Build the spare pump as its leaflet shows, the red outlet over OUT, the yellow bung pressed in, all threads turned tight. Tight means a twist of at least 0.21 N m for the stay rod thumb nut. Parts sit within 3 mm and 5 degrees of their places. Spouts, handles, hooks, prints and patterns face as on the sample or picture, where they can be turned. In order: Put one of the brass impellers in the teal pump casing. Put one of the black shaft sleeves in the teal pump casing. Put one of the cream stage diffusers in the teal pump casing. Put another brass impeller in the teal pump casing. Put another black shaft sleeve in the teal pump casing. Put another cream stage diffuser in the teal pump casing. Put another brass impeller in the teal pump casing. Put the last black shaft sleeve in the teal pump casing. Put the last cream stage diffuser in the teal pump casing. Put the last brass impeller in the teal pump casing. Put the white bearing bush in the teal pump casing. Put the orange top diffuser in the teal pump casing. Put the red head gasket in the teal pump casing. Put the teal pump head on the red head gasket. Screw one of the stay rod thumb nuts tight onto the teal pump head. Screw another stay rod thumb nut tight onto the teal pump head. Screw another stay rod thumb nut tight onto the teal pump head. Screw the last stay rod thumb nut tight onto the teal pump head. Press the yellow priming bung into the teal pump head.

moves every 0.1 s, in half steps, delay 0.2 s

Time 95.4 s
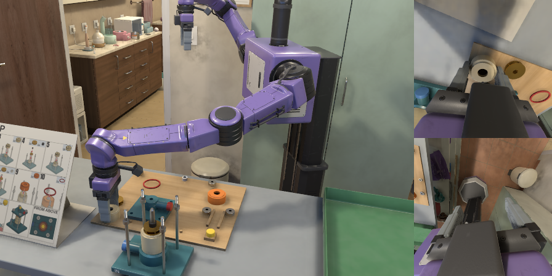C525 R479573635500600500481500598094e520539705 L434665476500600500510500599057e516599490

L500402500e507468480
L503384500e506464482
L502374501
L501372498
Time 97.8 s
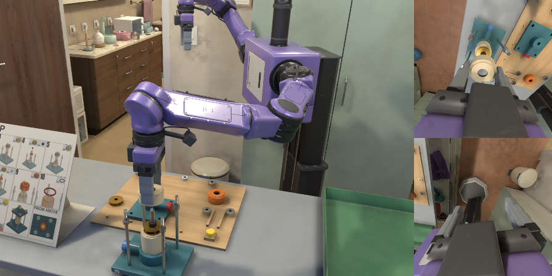C525 R479573635500600500481500598094e520539705 L472620433500600500510500599057e548584464

L500536500
L502556501
L500564500
L500566500
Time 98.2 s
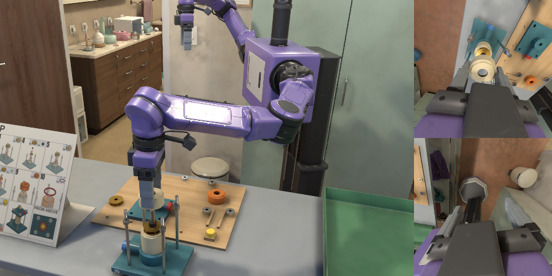C525 R479573635500600500481500598094e520539705 L472625433500600500510500599057e549585464

L501560498e507520500
L503550500e503520500
L502538501
L500530500
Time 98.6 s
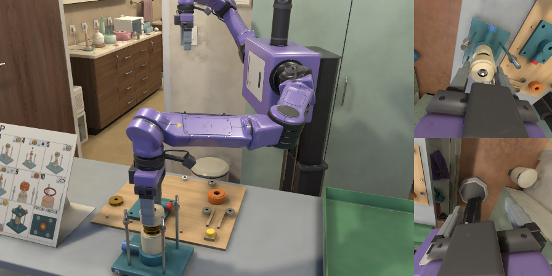C525 R479573635500600500481500598094e520539705 L472636433500600500510500599057e550589464

L499520502
L500516500
L500512500
L500510500
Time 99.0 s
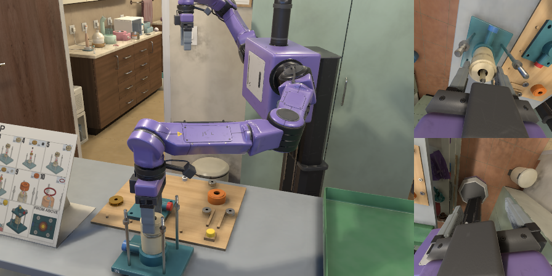C525 R479573635500600500481500598094e520539705 L472641433500600500510500599057e550590464

L500508500
L500506500
hold
hold
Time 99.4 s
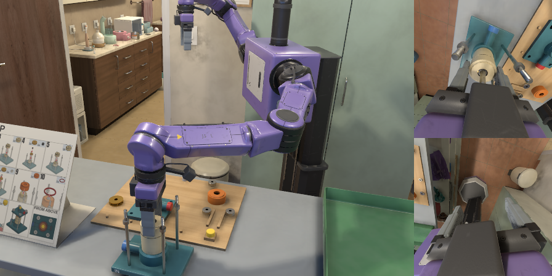C525 R479573635500600500481500598094e520539705 L472643433500600500510500599057e550590464

hold
L502500501500500500510
hold
hold
L500498500
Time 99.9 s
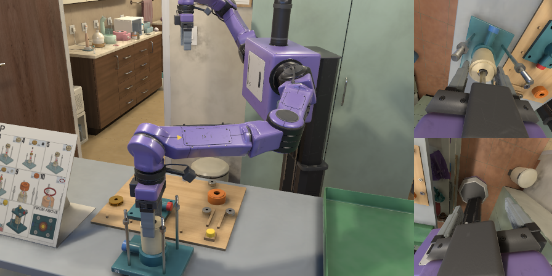C525 R479573635500600500481500598094e520539705 L472643433500600500510500599067e550590464

L500494500
L500468500
L500434500
L499402502
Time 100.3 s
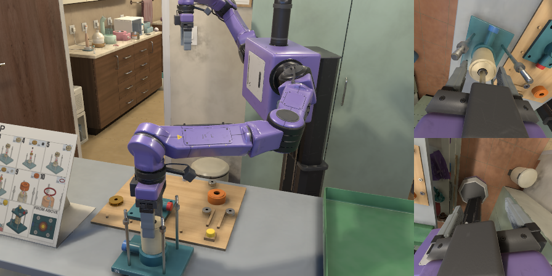C525 R479573635500600500481500598094e520539705 L472641433500600500510500599067e550590464

L496388509e486470502
L480402535e475478507
L461428565e466488513
L443464592
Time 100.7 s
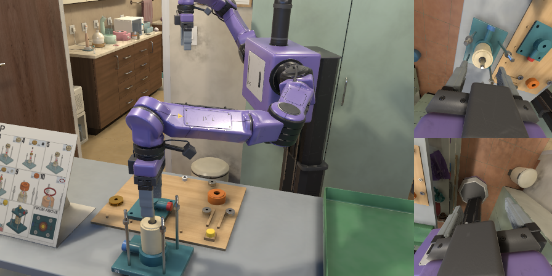C525 R479573635500600500481499598094e520538705 L471624435500600500510500599067e548585464

L435490604
L433510610
L433520610e453512528
L437534605
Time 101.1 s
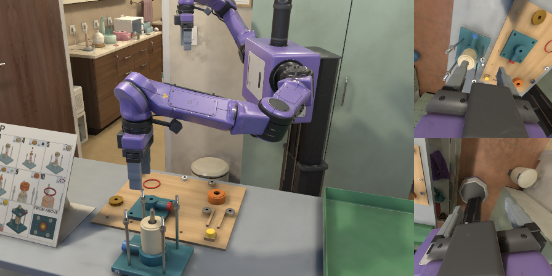C525 R479573635500600500481500598094e520539705 L460620452500600499510501599067e541584467

L439550602
L440562597
L441566596e452528539
L442566594e453534545
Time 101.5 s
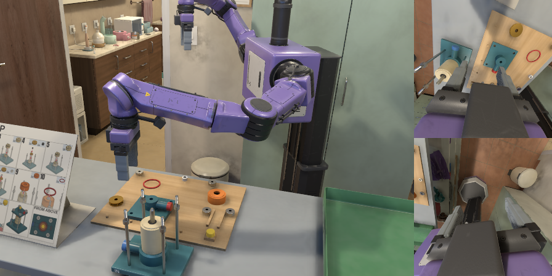C525 R479573635500600500481499598094e520538705 L449627470501600500510500599067e531587473

L445568594
L446570589
L452572581
L466572557
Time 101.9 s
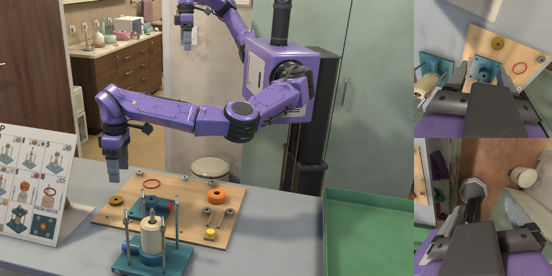C525 R479573635500600500481500598094e520539705 L439640487501600500510500599067e522592481

L481568530e486528527
L494548508e499524512
L499524502
hold
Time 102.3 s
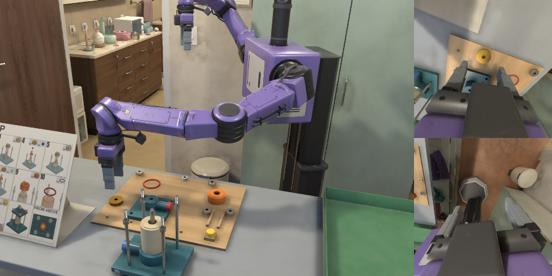C525 R479573635500600500481500598094e520539705 L434652495501600500510500599067e518597488

hold
hold
L500514500500500500487
L500530500
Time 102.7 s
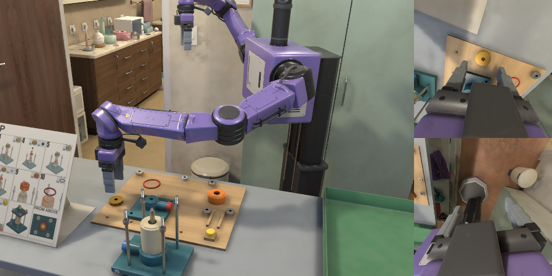C525 R479573635500600500481500598094e520539705 L434652495500600500510500599067e518597488

L500542500
L500544500
L500544500
L502542501
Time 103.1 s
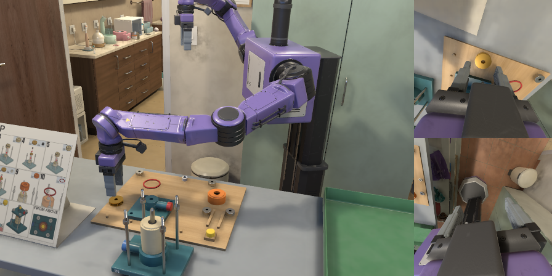C525 R479573635500600500481500598094e520539705 L434658495500600500510500599054e518599489

L502538501
L500534500e504518508
hold
L500510500
